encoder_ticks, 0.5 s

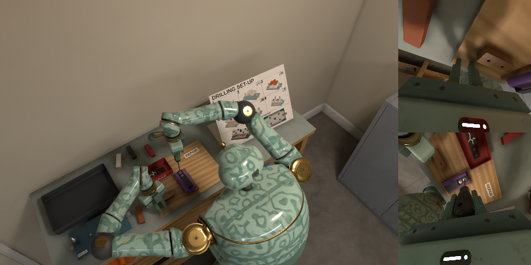R joints 143 -9 -96 66 -89 114 141, 458 110 196, -1 3 -100, 97 -25 -1, 33. L joints 124 66 -105 125 -99 117 33, 359 267 24, -40 -10 -91, 24 -97 0, 18. Torso joints 189. Base. Camera -222 366 1269, 53 -29 -79, -55 -83 -6
3670,1945,953,2801,1040,3342,3658,33,3454,2800,855,3471,919,3374,2425,18,189,0,0,2048

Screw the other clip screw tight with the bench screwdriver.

3675,1940,951,2791,1039,3353,3289,0,3452,2801,853,3471,917,3371,2426,18,188,0,0,2048
